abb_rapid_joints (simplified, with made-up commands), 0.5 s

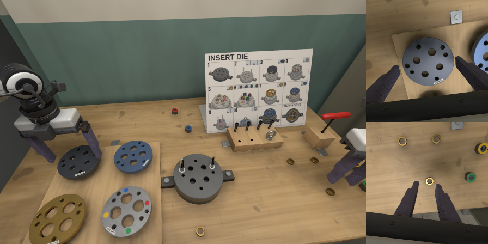R joints 110 78 -117 107 -89 82 -146, 403 -422 69, 0 0 -100, -11 -99 0, 38. L joints 99 63 -108 100 -87 80 -135, 458 348 61, 0 0 -100, 15 -99 0, 128. Torso joints 384. Base. Camera 153 3 500, 73 3 -68, 3 -100 0
T_ROB_R: MoveAbsJ [109.7,78.0,-116.6,106.6,-88.5,81.9,-146.2], v10, fine, tool0;
T_ROB_R: g_MoveTo 38.0;
T_ROB_L: MoveAbsJ [99.5,62.7,-107.9,100.0,-87.3,79.8,-135.1], v10, fine, tool0;
T_ROB_L: g_MoveTo 128.0;
Set_torso [384.2];
Set_base [0.0,0.0,0.0];

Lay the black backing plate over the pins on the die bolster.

T_ROB_R: MoveAbsJ [109.7,78.0,-116.6,106.7,-88.5,81.9,-146.1], v10, fine, tool0;
T_ROB_L: MoveAbsJ [97.4,62.1,-108.4,99.7,-88.5,77.6,-134.5], v30, fine, tool0;
